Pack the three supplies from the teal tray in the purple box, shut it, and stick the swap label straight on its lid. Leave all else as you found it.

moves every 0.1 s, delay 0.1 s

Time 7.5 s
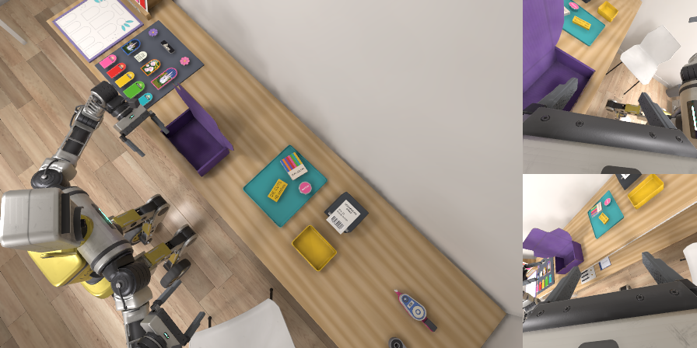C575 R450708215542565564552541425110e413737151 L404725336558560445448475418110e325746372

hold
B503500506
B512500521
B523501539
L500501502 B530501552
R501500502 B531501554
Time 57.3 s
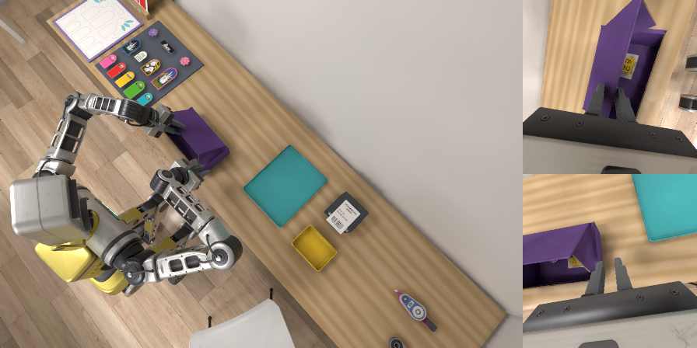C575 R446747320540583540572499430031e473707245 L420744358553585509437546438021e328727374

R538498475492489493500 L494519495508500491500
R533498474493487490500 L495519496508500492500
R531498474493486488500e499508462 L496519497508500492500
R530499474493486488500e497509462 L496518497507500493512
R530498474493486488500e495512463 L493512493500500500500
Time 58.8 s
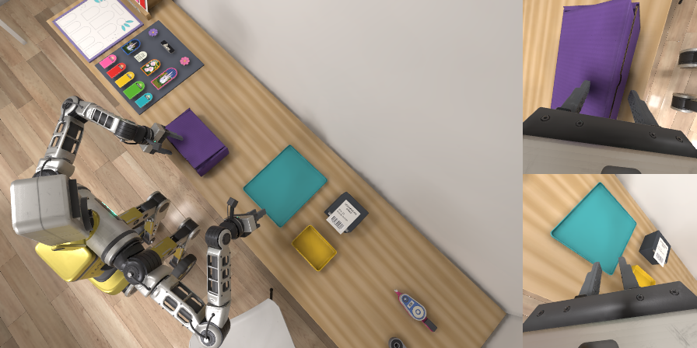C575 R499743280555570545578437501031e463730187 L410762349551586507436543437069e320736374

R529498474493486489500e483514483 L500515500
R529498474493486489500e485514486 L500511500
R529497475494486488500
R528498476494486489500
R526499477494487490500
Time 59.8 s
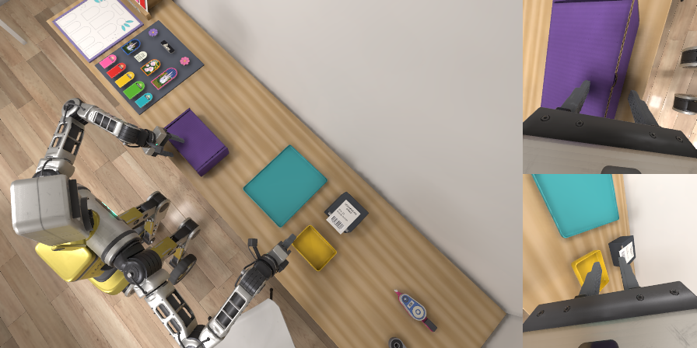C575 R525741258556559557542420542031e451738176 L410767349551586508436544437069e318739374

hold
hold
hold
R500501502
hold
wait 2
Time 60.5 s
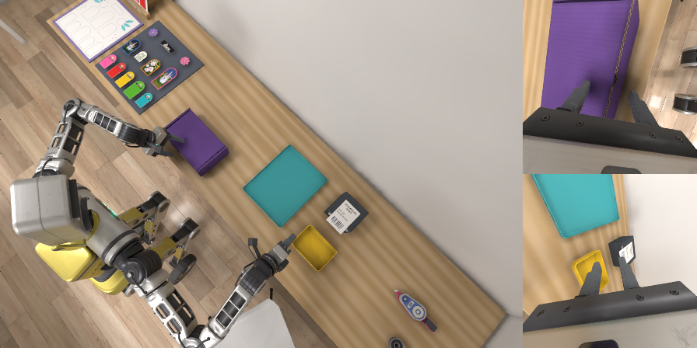C575 R525741258557560557542420542031e451738176 L410767349551586508436544437069e318739374

R514500501 L494492499
R530500503 L488481500498499501460
R542501504 L486470509497497500460
R549501505 L488466519495493501460
R552500505 L495470529493489502484
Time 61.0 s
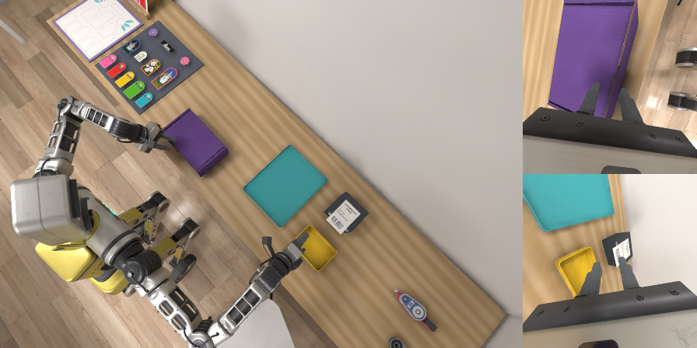C575 R538742260556560557543420542031e457734181 L405758351550586507438541433027e315736375

R550501505 L504477535491487502500
R540500504500501499500 L512483537491486502500
R528500503 L516486535492485503500
R515500501 L519490532493485503500
L520494529493486503500
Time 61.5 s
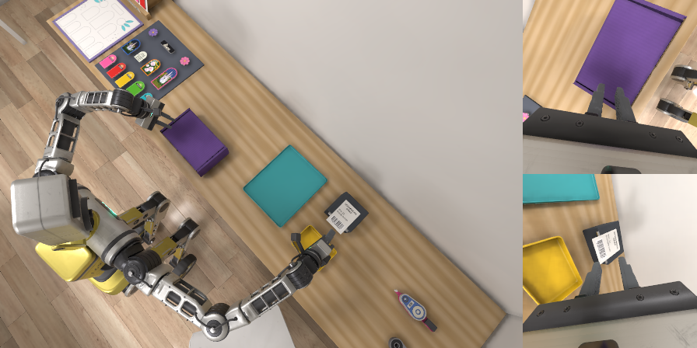C575 R559742262557560557542420542031e468727195 L409747369545589505456527414020e318730375

L518497523495489503500
L513498516497493502500
L507499508499496501500
hold
hold
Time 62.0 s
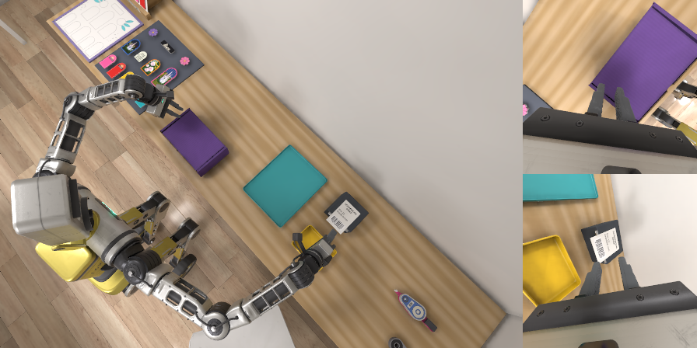C575 R560742262557559557542420542031e468727195 L415746378541591504468518407020e328727374

hold
R502509501502500498500
R504519503505500495500
R506527504507500492500 L500500500
R507529506508501491500
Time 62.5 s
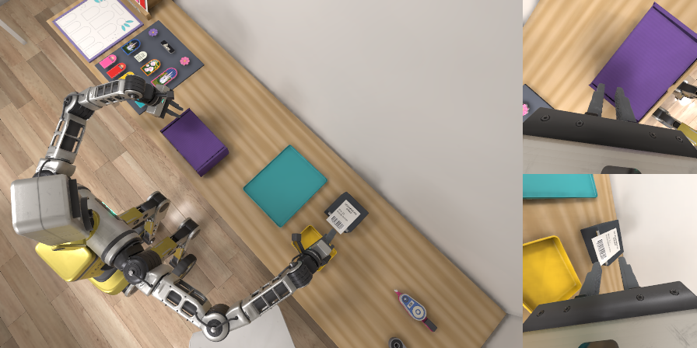C575 R561746263559555559540417539031e467728194 L415746378541591505468519407020e328727374

R509529508508501491500
R511526509507500493500
R513521510505500495500
R515515512
R514510513e511498519
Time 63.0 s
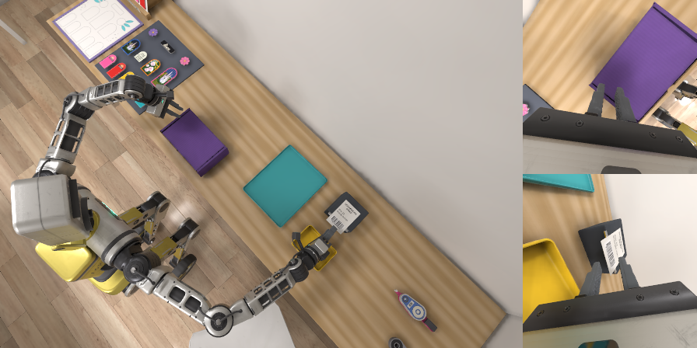C575 R567761268566538564528408527031e468730195 L415746378541591505468519407020e328727374

R512506512500500500487e509498517
R507501507e505499510
R503496502500500500490e502499502
R501492500e500498499
R501493500e500498500
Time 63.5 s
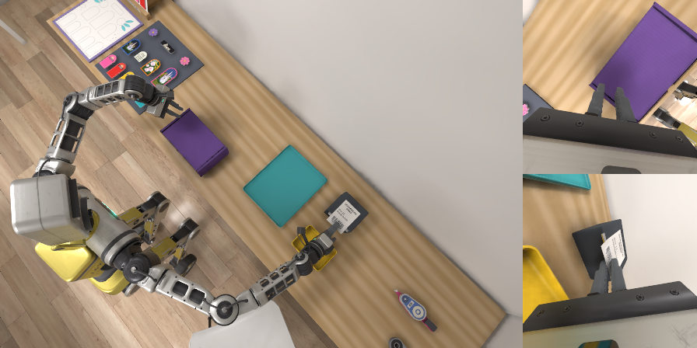C575 R571761272566538564527408527007e472730202 L415746378541591505468519407020e327726374

Re500499500
hold
hold
R500500500500500500497
hold
hold
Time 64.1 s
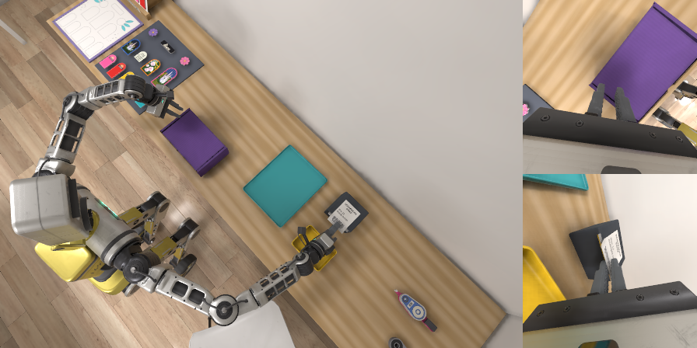C575 R571760272566538564527408527002e472729203 L415746378541591505468519407020e327726374

hold
hold
hold
hold
hold
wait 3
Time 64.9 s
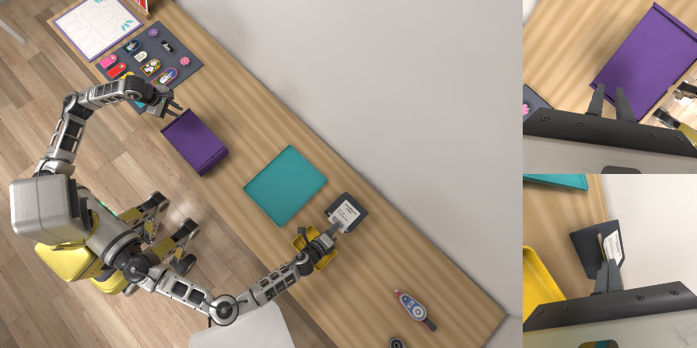C575 R571760272566538564527408527000e472729203 L415746378541591505468519407020e327726374

hold
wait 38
R498494499501500499500 L500500500498498500495
R494485495 L500500500496495501500
R489474490501500499500 L499501500495491502500
R485463487502500498500 L499501499493487502500
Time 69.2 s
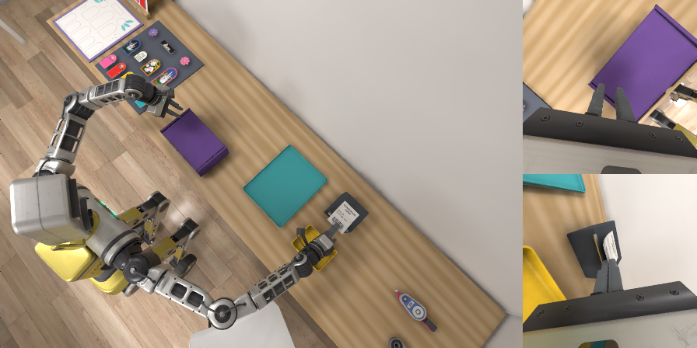C575 R569756271567537565526407526000e471729200 L415746378540592503473515405020e328726374

R479463491 L499502499492486502500
R471470501500502499500 L499501499492486503495
R464479511500504499500 L500502499492486503500
R459487519500504498500e488509486 L500502499491485503497
R456493525499504498500e492508491 L499502499491485503500
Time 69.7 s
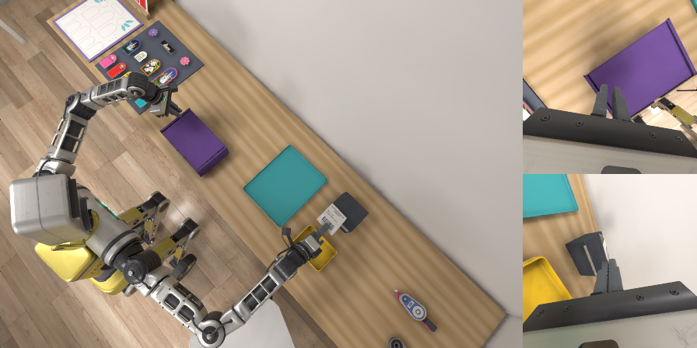C575 R554740271570534563525406523000e464730188 L415747378535594499499500400004e330726373

R454495528499504499500e496504496 L499501500491485503497
R454494529500504499500e499500500 L499500499491485503500
R454496528500504499500e502498504 L500501499492485503500
R454497529500503499500e505496507 L500502499492485503500
R453498529500502499500 L499502499491485503500
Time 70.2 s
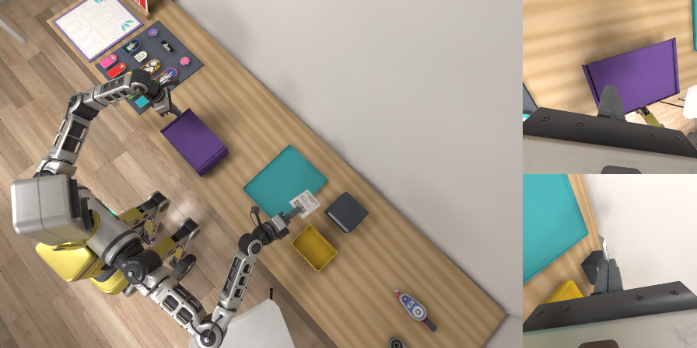C575 R529738285575533557524406523000e462732186 L415748377531595493527484405000e332726373

R453498529500502499500 L499502499491486502500
R454498529 L500501499491486502500
R454499529500501500500e516485527 L500501499491485503500
R453499529e517479533 L500501499492486503500
R453499529 L500502499493487503500
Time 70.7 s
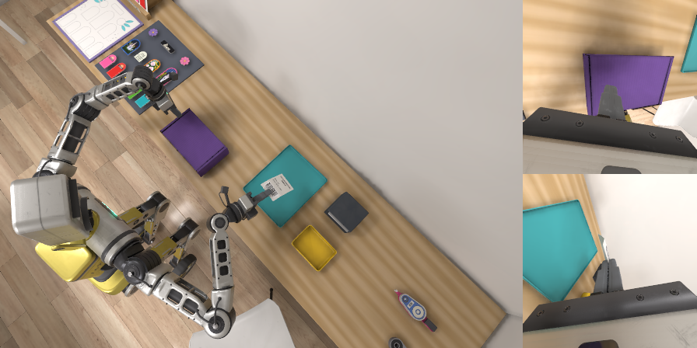C575 R503737300577532555523405522000e469726196 L414748377530594485553471420000e333726372

R454500529 L500501499494490502500
R453501530500500500500 L500500499496494501500
R453501530
R453501529501499500500e504480561
R453502529e499480562
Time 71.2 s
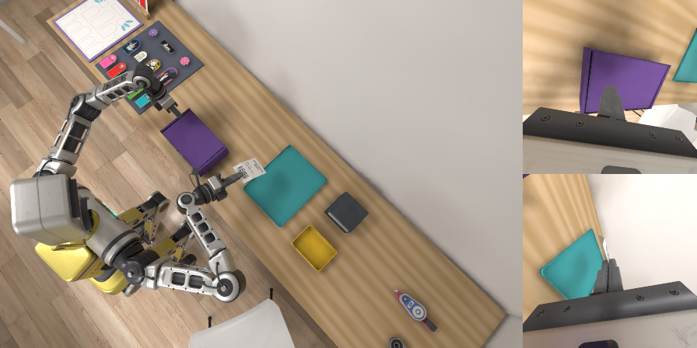C575 R477737315577531555523405522000e476715223 L414749376530594482563467430000e334727372

R452502529500498500500e493483564
R452502530500497500500e484479563
R452503530501497501500e474470560
R452503530501497501500e466465555
R452503530501497500500e459465551
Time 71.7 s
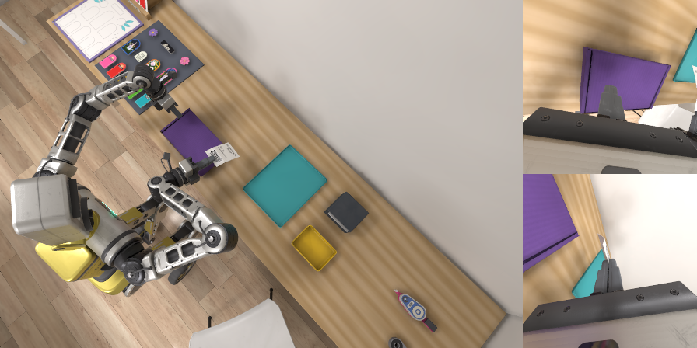C575 R451738330575531559523405521000e469703256 L414749376530594482563467430000e334727372

R452504530501496500500e453468545
R452504530501495501500e450472539
R454504529501495501500e456484534
R459504526501496501500e466498529
R468504520501497501500
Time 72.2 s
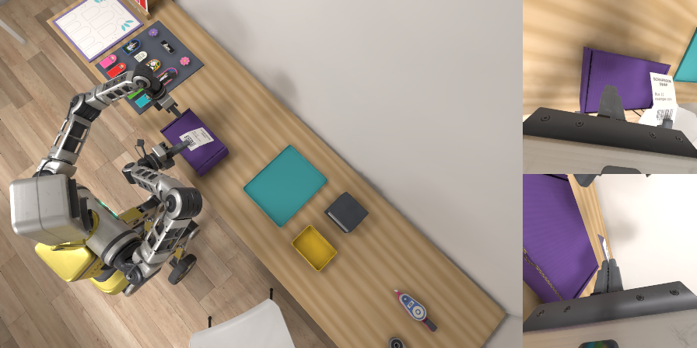C575 R426740345570530564522405521000e444688279 L414749376530594482563467430000e334727372

R479502513500497501500
R490501506
hold
hold
hold
